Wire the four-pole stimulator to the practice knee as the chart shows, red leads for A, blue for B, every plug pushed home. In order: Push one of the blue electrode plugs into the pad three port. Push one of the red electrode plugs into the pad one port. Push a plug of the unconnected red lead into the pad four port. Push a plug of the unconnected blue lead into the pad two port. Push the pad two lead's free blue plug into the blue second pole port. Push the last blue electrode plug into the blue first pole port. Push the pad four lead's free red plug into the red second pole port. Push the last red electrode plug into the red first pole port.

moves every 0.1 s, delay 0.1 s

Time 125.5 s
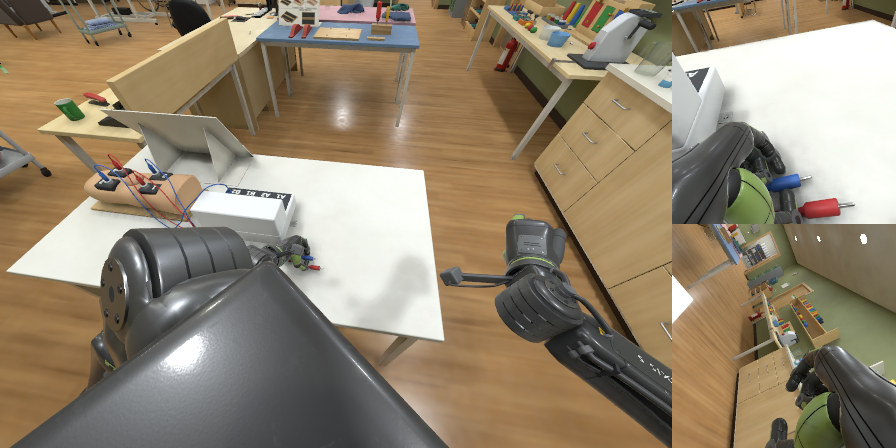C552 R590601310554578532521451585019t517524607i517570607m506544574r490541565l479539560e611582218 L479664341547588500500500400009t517472606i518440608m506456574r490460566l478461560e418613251 E545552

Li501505500
Li501505500
Li501505500
Li500502500
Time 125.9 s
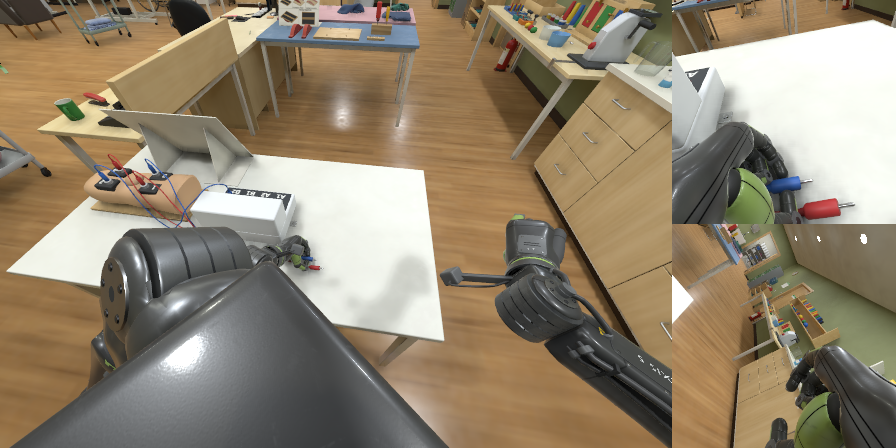C552 R589601310554578532521451585019t517524607i517570607m506544574r490541565l479539560e611582218 L479664341547588500500500400007t517473605i519446608m506456574r490460566l478461560e418613251 E545552

Lt500496500i500503498m500500499r500500499l501500499
Lt501491498i501507495m500500497r500500497l501500497
Lt501488496i502510493
Lt500489495i502511493m500500497r500500497l501500497
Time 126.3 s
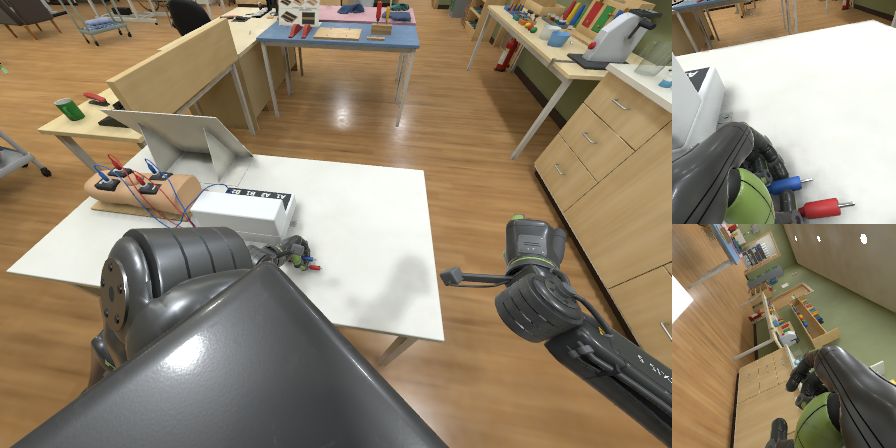C552 R589601310554578532521451585019t517524607i517570607m506544574r490541565l479539560e611582218 L479664341547588500500500400003t518470607i519447608m506456572r490460564l479461558e418613251 E545552

Lt500490495i502513493m500500497r500500497l501499497
Lm500500497
Lt500490494m500500497r500500497l500500498
Li502515491m500500497r500500497l500500498
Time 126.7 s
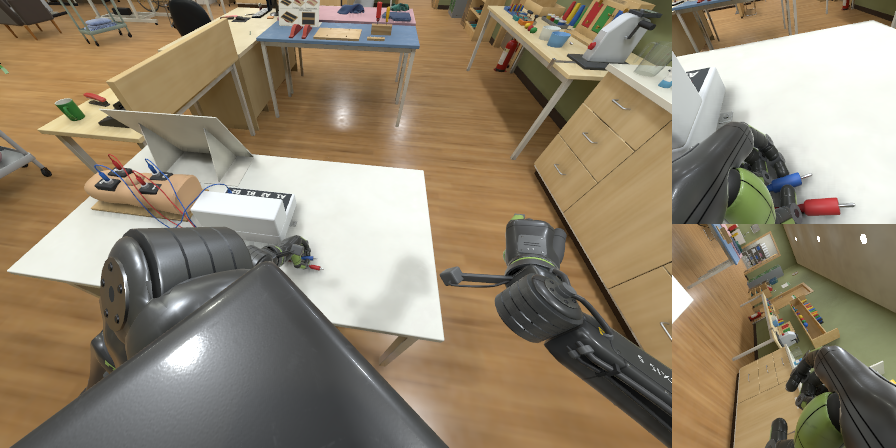C552 R590601310554578532521451585019t517524607i517570607m506544574r490541565l479539560e611582218 L479664341547588500500500400002t519468607i520446609m507456568r490460561l479460555e418613251 E545552

L500500500t500485491i503519487m500500497l500500498
L500499500t500484490i503520486m500500497r500499498l500499498
L500495499i504520486m500500497
L500489499m500499498r500499499l500499499
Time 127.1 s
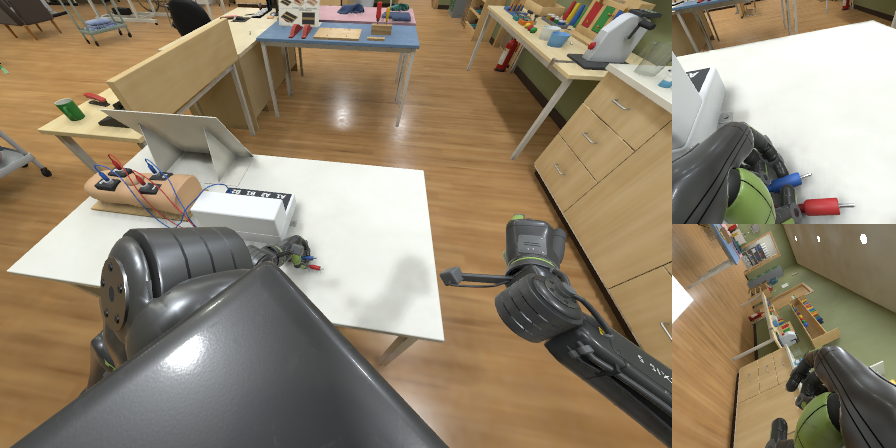C552 R589601310554578532521451585019t517524607i517570607m506544574r490541565l479539560e611582218 L478664341547588500500500400002t519468607i519446609m507456565r490460558l479460552e418613251 E545552

L500483500t500488492i503517489m500499498r499499498l500499499
L500478500t500492495i503513492
L500478499502499503500t499493495i502512493r500499499l500499499e498499500
L500482500504497510500r500498499e503503499
